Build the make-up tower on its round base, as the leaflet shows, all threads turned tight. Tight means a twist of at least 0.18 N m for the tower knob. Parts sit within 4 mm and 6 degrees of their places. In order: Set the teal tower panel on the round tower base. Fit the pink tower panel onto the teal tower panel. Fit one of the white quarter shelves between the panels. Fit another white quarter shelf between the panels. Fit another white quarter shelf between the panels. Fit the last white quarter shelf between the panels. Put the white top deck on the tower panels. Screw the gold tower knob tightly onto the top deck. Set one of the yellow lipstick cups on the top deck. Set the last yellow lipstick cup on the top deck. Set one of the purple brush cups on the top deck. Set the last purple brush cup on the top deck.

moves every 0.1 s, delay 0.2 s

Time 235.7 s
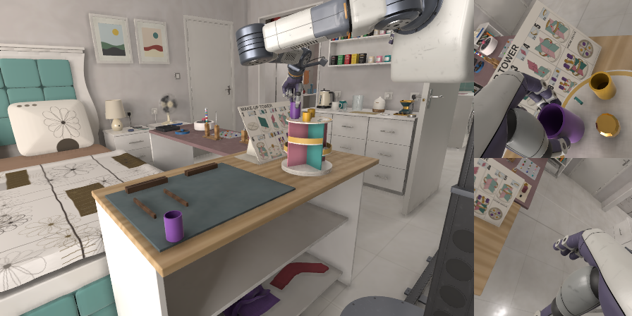C517 R682463561500600500448500586096t515488623i521606624m504606625r487607622l472604602e761459516 L563528544502600501502501400039t515481624i524428626m506427625r490457556l478459551e513477452

L500503500
L500502500
hold
hold
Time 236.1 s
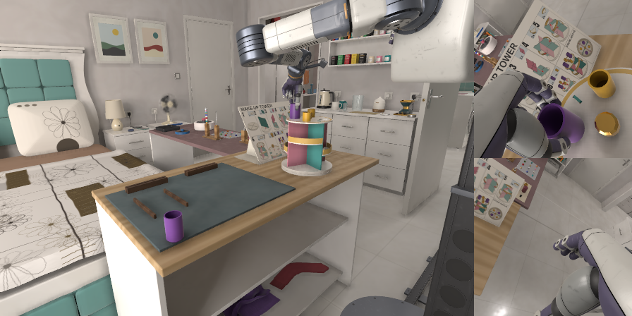C517 R682463561500600500448500586096t515488623i521606624m504606625r487607622l472604602e761459516 L563530544502600501502501400039t515481624i524428626m506427625r490457556l478459551e513478451

hold
Lt501490498i499505499m500504499
Lt500497500i500502500m500501500
Lt500501500i500499500m500499500
Lt500503500i500497500m500497500
L500501500t500505500i500495500m500495500
Lt500509500i500490500m500491500r500501502l500501502
Lt501505500i500492500m500493500r500502506l501502505
Li500496500r500502506l500501504
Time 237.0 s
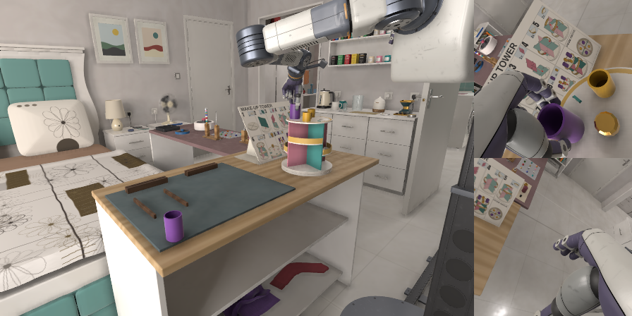C517 R682463561500600500448500586096t515488623i521606624m504606625r487607622l472604602e761459516 L563530544502600501502501400046t514485624i524424626m506424626r490457556l478459551e513478451

L500498500m500499500r500500502
L500490500r500500502l500500502
L499480498t500501500i500499500m500499500r500500502
L492474490500498500500
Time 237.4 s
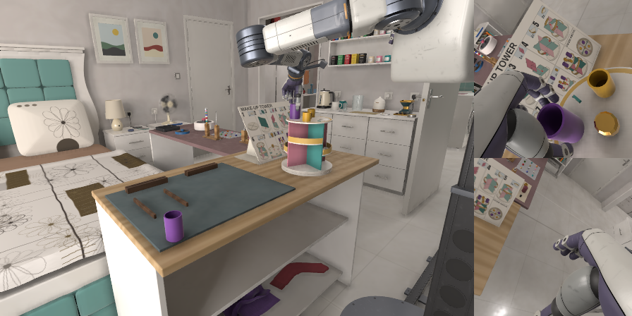C517 R682463561500600500448500586096t515488623i521606624m504606625r487607622l472604602e761459516 L563530544502600501502500400058t515490624i524417626m506417626r490459562l478460556e513478451

L484474479500495500500r500500502l501500502
L474484464500493500500r500500502
L467494453500491500500e484490449
L462503446499490500500r500500501l500500501
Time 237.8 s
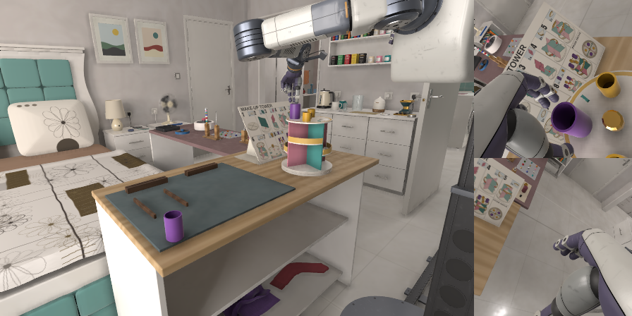C517 R683463562500600500448500586096t515488623i521606624m504606625r487607622l472604602e761459516 L560521540502600501505501400059t515490624i524416626m506416625r490459564l478461558e511474447

L461505446499490500500
L462508447500490500500
L462508448500490500500
L463510447499490500500
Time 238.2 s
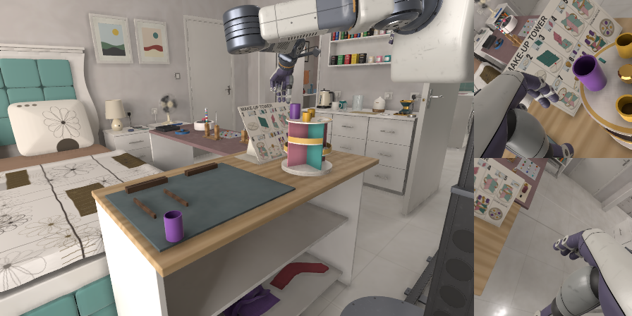C517 R682463561500600500448500586096t515488623i521606624m504606625r487607622l472604602e761459516 L546521520502600501518500402059t515490624i524416626m506416625r490459566l478461559e505471424

L462510447499490500500
L463511447499490500500
L463510448500490500500
L462511447500489500500
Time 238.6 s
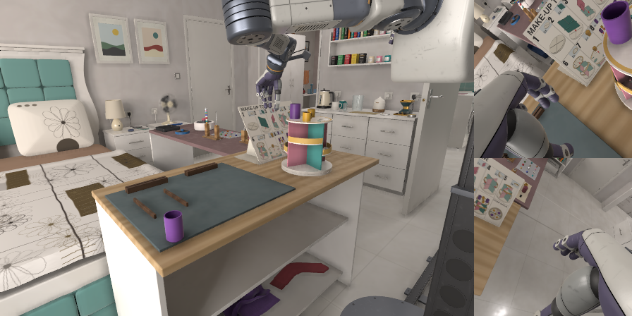C517 R682463561500600500448500586096t515488623i521606624m504606625r487607622l472604602e761459516 L530524499502600501532500405059t515490624i524416626m506416625r490459566l478461560e507468397

L462512447499489501500
L462512447499490501500
L462512448500490500500e527482461
L461513447500490500500
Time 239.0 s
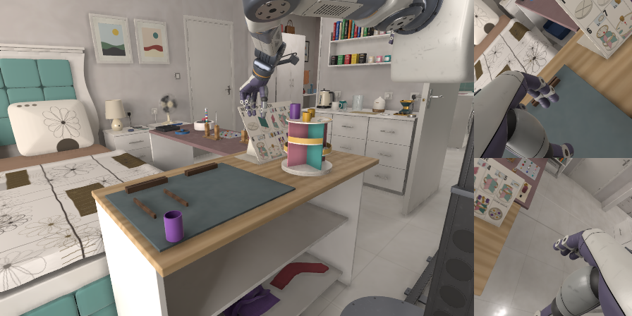C517 R682463561500600500448500586096t515488623i521606624m504606625r487607622l472604602e761459516 L515529477501600501546500411059t515490624i524416626m506416625r490459566l478461560e516460375

L463513448500490500500
L463515447499489500500
L463515448499489500500
L462516448499490500500
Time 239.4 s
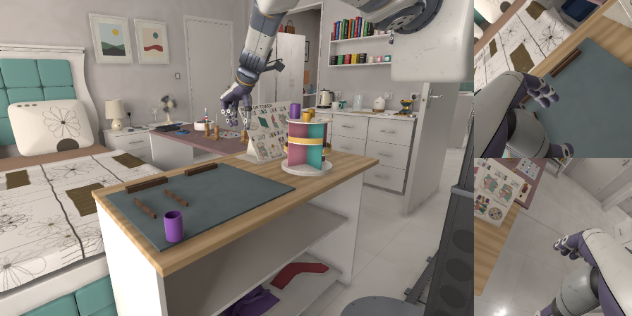C517 R682463561500600500448500586096t515488623i521606624m504606625r487607622l472604602e761459516 L500534456501600501558500418059t515490624i524416626m506416625r490459566l478461560e526452361

L462517448500490501500e511492492
L463519448500490501500e507495495
L463521448500489500500e503496498
L464523449499489500500
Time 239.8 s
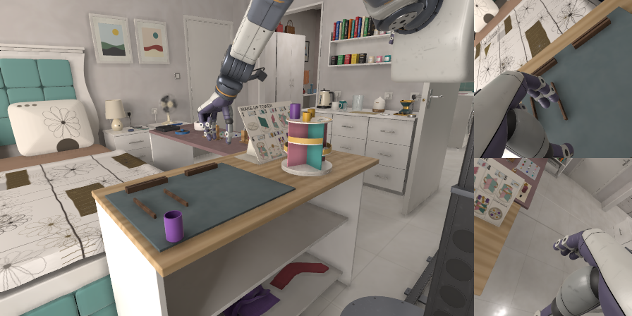C517 R683463561500600500448500586096t515488623i521606624m504606625r487607622l472604602e761459516 L485540435501600501569500427059t515490624i524416626m506416625r490459566l478461560e532447356

L465525451499490500500
L467529455500490501500
L468533458500490501500
L474535466500491500500
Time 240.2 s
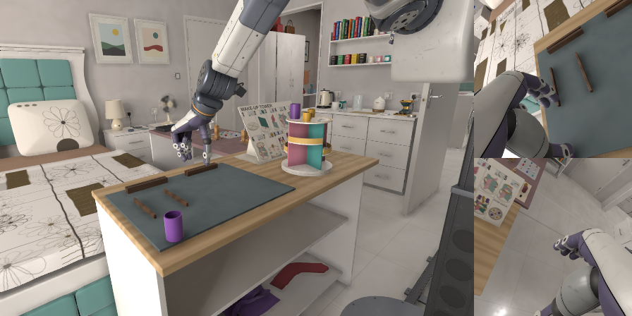C517 R683463561500600500448500586096t515488623i521606624m504606625r487607622l472604602e761459516 L471549415501600500579500438059t515490624i524416626m506416625r490459566l478461560e531445357

L481534473499493500500
L488530484499495500500
L493523492500496501500e491517507
L497513497500497501500e492507507
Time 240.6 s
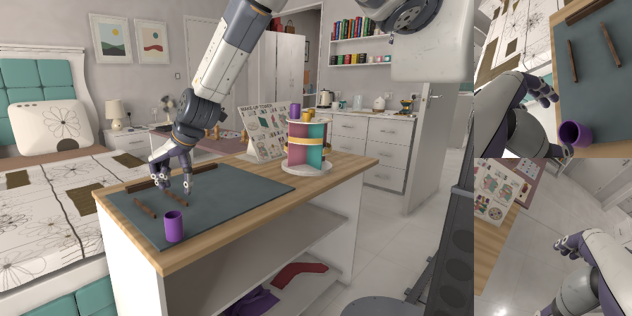C517 R682463561500600500448500586096t515488623i521606624m504606625r487607622l472604602e761459516 L460563401501600500586500448059t515490624i524416626m506416625r490459566l478461560e524451363

Le496501504
L499500500
hold
hold
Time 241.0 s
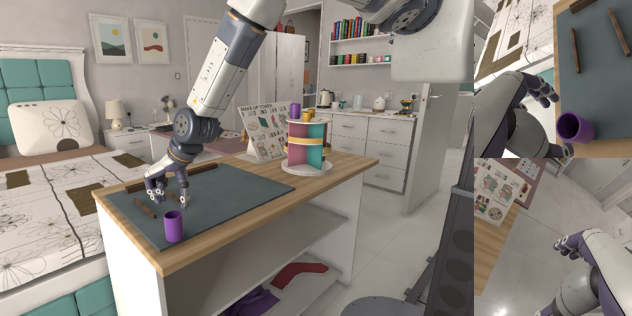C517 R682463561500600500448500586096t515488623i521606624m504606625r487607622l472604602e761459516 L458570399500600501588500452059t515490624i524416626m506416625r490459566l478461560e522455366

hold
L499507500
L499514499
L500521500
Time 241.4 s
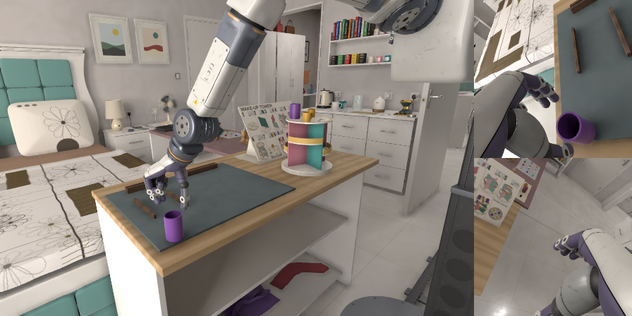C517 R682463561500600500448500586096t515488623i521606624m504606625r487607622l472604602e761459516 L458570398500600501588500452059t515490624i524416626m506416625r490459566l478461560e522455366

L499523500
L500521500
L500516500
L500510499
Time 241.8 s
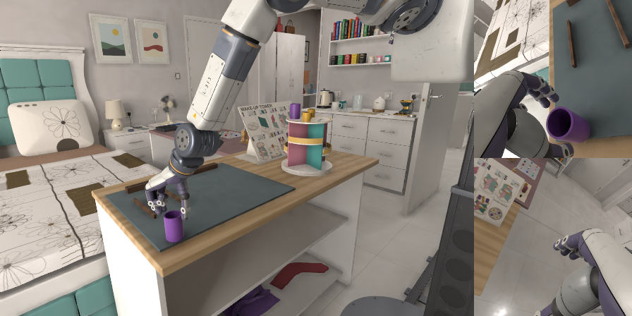C517 R682463561500600500448500586096t515488623i521606624m504606625r487607622l472604602e761459516 L458578398500600500588500452059t515490624i524416626m506416625r490459566l478461560e518459371

L500506500
hold
hold
hold
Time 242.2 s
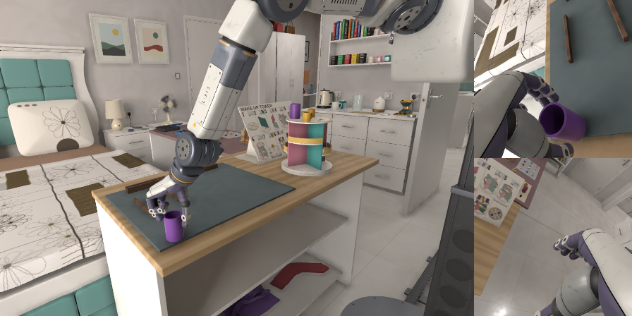C517 R682463561500600500448500586096t515488623i521606624m504606625r487607622l472604602e761459516 L458582398500600500588500452059t515490624i524416626m506416625r490459566l478461560e516463374

Lt500494500i500505500m500506500
L500500500t500488500i500511500m500512500
Lt500488500i500511500m500512500
Lt500489500i500511500m500511500
Lt500501500i500502500m500501500
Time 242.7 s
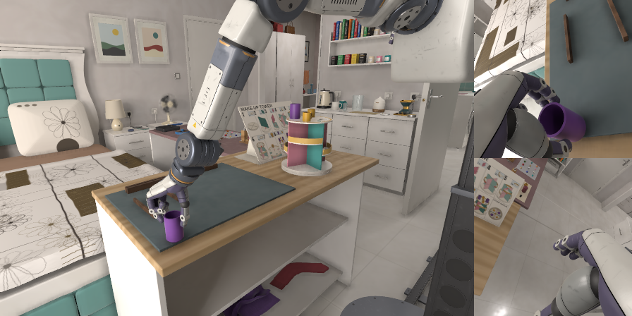C517 R682463561500600500448500586096t515488623i521606624m504606625r487607622l472604602e761459516 L458582398500600500588500452043t515483625i524424626m506425626r490459566l478461560e516463374

Lt500494499i499504499m500502499r500500499l501500499
Lt501486497i499506498m500505497r500500497l501500497
Lt501482496i499508498m500507497
Lr500500497l501500497
